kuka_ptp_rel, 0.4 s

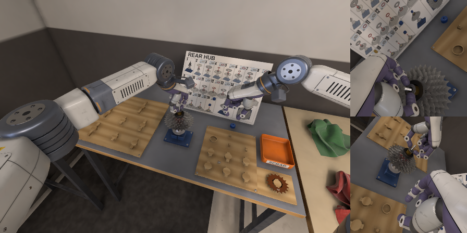R joints 76 85 -72 112 102 -59 -20, 477 -349 198, 1 0 -100, 71 70 0, 13, tips 15 27 124, 15 67 126, 6 43 73, -10 40 66, -21 39 59. L joints 86 -8 -85 54 83 -65 9, 597 -182 158, -14 10 -98, -58 80 17, 7, tips 18 -31 107, 18 -61 109, 6 -45 63, -10 -43 56, -21 -41 51. Torso joints 701. Base. Head -17 43. Camera 129 -23 591, 70 -21 -69, -29 -96 0

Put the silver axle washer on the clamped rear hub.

R: PTP_REL {A1 0.06, A2 -0.07, A3 0.03, A4 0.12, A5 -0.16, A6 -0.07, A7 0.24}
R: GRIP(12.6)
L: PTP_REL {A1 -1.28, A2 3.71, A3 0.05, A4 6.27, A5 -2.52, A6 4.16, A7 2.94}
L: GRIP(0.0)
